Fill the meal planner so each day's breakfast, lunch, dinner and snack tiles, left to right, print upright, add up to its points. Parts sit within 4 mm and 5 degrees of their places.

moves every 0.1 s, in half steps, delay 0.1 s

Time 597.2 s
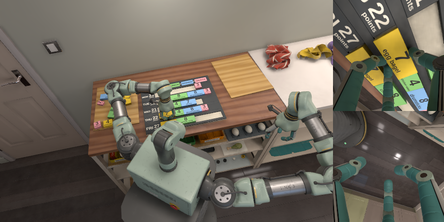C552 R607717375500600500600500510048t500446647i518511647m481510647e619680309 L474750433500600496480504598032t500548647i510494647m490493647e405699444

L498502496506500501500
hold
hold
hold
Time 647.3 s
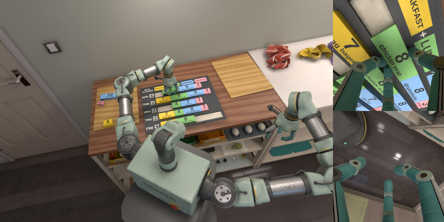C552 R608717375500600500600500510048t500446647i518511647m481510647e619681309 L480750483503600499481501598031t500548646i508493646m490493647e417696448

hold
hold
hold
Lt500510500i507496499m493496499
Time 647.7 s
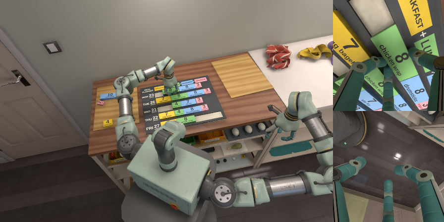C552 R608717375500600500600500510048t500446647i518511647m481510647e619681309 L480751483502600501480499598031t500548646i508493646m490493647e417696448

Lt500515499
Lt500519498i507496499m493496499
Lt500506500i508495501m493496501
Lt500495501i505498501m497499501
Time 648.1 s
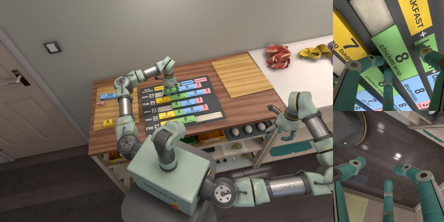C552 R608717375500600500600500510048t500446647i518511647m481510647e619681309 L480751483502600501481499598051t500564645i514490645m483490645e417696448

Lt500491501i503500501m499500501
L499498497t500493500i500501501
Li500501501m501501500
Lt500498500
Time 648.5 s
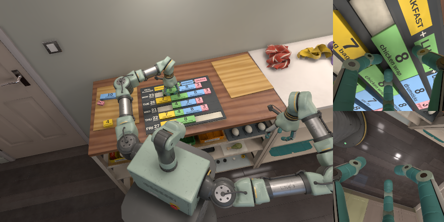C552 R608717375500600500600500510048t500446647i518511647m481510647e619681309 L480751483502600501480499598050t500555646i518489646m481489647e417696448

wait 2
L498490499
L497482498
L495472497501502498500
L488468497500506500500
